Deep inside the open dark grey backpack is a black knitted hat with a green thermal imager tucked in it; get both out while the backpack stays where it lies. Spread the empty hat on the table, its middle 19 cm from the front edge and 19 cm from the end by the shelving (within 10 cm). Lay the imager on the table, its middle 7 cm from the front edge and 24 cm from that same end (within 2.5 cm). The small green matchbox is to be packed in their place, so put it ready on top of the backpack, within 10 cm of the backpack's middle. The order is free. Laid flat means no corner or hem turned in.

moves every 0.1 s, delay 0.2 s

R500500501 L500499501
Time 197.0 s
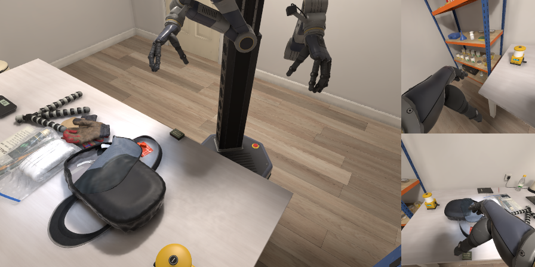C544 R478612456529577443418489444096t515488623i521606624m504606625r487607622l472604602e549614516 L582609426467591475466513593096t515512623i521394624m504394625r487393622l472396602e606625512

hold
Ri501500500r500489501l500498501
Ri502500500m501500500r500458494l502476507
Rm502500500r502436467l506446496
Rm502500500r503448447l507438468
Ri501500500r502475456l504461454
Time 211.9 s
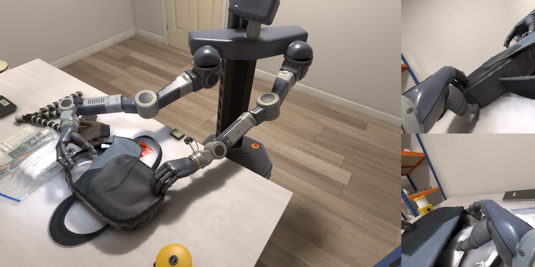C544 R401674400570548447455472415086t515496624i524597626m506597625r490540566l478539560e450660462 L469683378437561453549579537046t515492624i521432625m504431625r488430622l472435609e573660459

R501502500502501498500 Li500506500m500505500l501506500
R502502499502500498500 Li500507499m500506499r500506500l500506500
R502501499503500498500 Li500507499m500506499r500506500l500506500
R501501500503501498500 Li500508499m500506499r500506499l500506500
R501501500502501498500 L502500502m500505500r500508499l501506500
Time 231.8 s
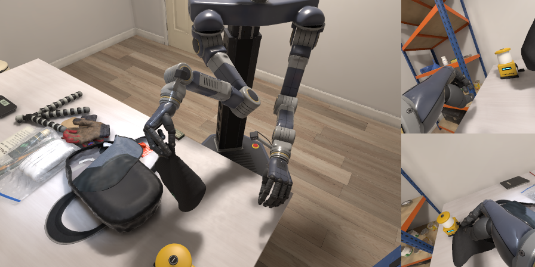C544 R487630366537557426410501456000t511536625i523546624m506551627r490543556l478542551e549646449 L552673355460570441497563577008t514464624i521441625m504441625r488441622l472439609e597672477

R546511486500502500500e520509523
R545511486500502500500e517507521
R541513488500502500500
R535516491
R523522496500501500500
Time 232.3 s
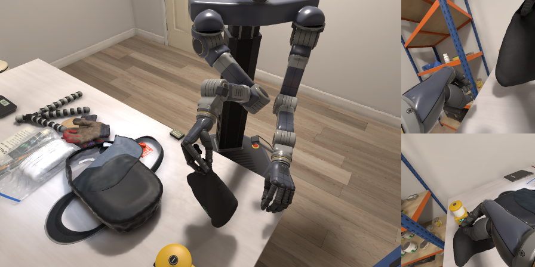C544 R511637358533557425409500459000t511536625i523546624m506551627r490543556l478542551e560651461 L553673354461571441496563578008t514464624i521441625m504441625r488441622l472439609e596672477

R511527500
R502530505
R497530509
R495527514
R493524518
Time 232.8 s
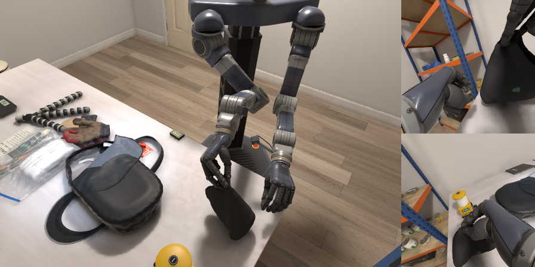C544 R520650356532558425408500461000t511536625i523546624m506551627r490543556l478542551e560658468 L553673354461571441496563578008t514464624i521441625m504441625r488441622l472439609e596672477

R493523519
R493522518e494516519
R493522517
R494522516
R494522515
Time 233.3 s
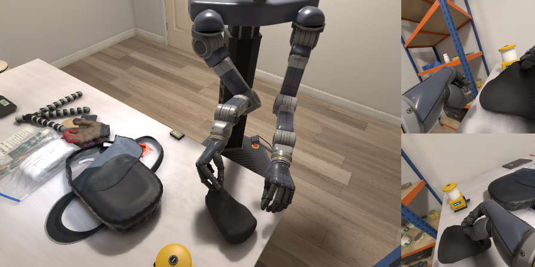C544 R516666366533557425408500461000t511536625i523546624m506551627r490543556l478542551e555671481 L553673354461571441496563578008t514464624i521441625m504441625r488441622l472439609e596672477

R494522514
R496518512
R497513510
R498507506
hold
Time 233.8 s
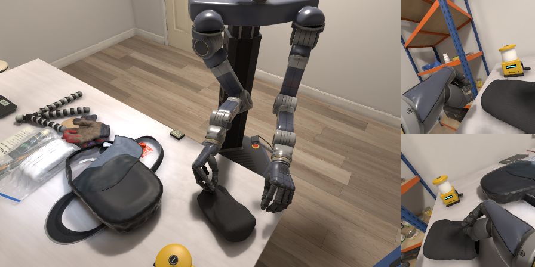C544 R513676372533557425408500460000t511536625i523546624m507551627r490543556l478542551e549677489 L553673354461571441496563578008t514464624i521441625m504441625r488441622l472439609e596672477

hold
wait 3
R499500501
hold
hold
hold
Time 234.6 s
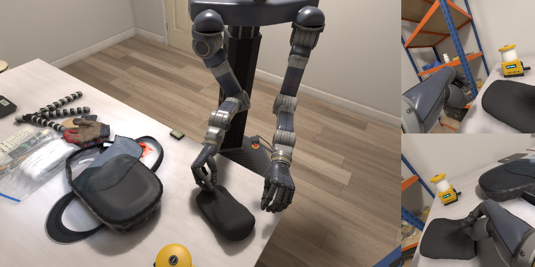C544 R512678373533557425408500461000t511536625i523546624m507551627r490543556l478542551e548678491 L553673354461571441496563578008t514464624i521441625m504441625r488441622l472439609e596672477

Rt508536482i495487493m498482488r500500501l500500501 L495504500
Rt505512495i501509502m500502497r500499502l501498502 L489508499
Rt504482501i503529503m500526500r500499505l501499504 L484512497
Rt504470500i501534501m500530499r500498505l500498504 L481514497
Rt502465500i500529499m499527498l500499503 L482516498
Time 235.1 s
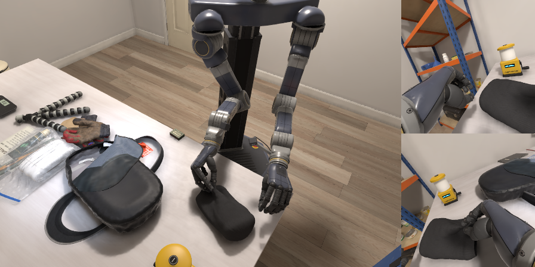C544 R512679373533557425408500461000t512539624i524550625m506555626r490543557l478541552e548678491 L549676353461571441496563578008t514464624i521441625m504441625r488441622l472439609e593671476

Rt500482499i498517498m499517498r500500502 L485515499
Rt500495499m500507499r500500502l500500502 L491515500
Ri499503500m500502500r500500502 L496514501
Rt500501500r500500502 L499515501
Rr500500502l501500502 L500515501
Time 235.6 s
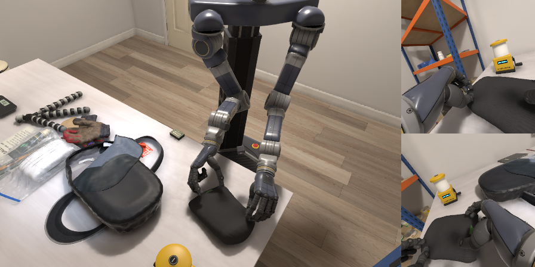C544 R512679373532558425408500461064t515507624i524586625m506587625r490541563l478540557e548678491 L542685352461571441496563578008t514464624i521441625m504441625r488441622l472439609e586667476

Ri500499500 L501512501
R499499502 L501509501
R496497506499498500500r500499501l500499501 L501505501t500501501
R493496511499495500500 Lt500503501
R490495515500493500500r500499501 Lt500505501
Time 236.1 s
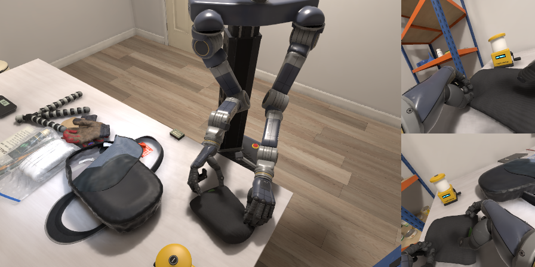C544 R512678374533557425408500460063t515508624i524585625m506586625r490541565l479540559e547679491 L541691352461570441496563578005t515462623i521441625m504441625r488441622l472439609e585666476

R488495518500492500500 Lt499506501
R488502519500493500500 Lt499506502
R489511518500495500500 Lt499507502
R490519516
R491522514e466509528 Lt498508502
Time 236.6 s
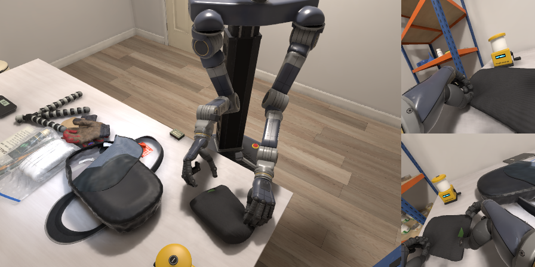C544 R506678383542557429414500449063t515508624i524585625m506586625r490540566l478539560e533686499 L541691352461570441496563577005t516462624i521442625m504441625r488441622l472439609e585666476

R493519512e474505523
R495513509e490501514 Lt498509502
R498507506e501500506
R500503503e502500502 Lt498509502
Lt498510502
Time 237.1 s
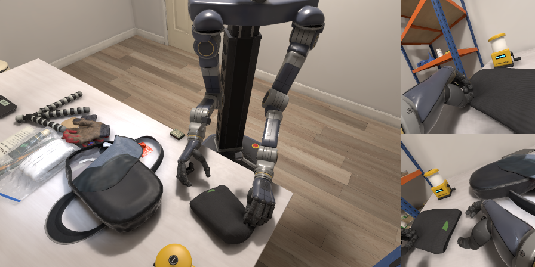C544 R502687389543557430414500448063t515508624i524585625m506586625r490540566l478539560e522689509 L541691352461570441496563577006t515463624i521442625m504441625r488441622l472439609e585666476

hold
Lt498510502
Rt500498501i499503501m500494499
Rt500492501i496510501m499476489 Lt498511502
Rt500485500i494516499m499463472
Rt500483498i493516497m500466457
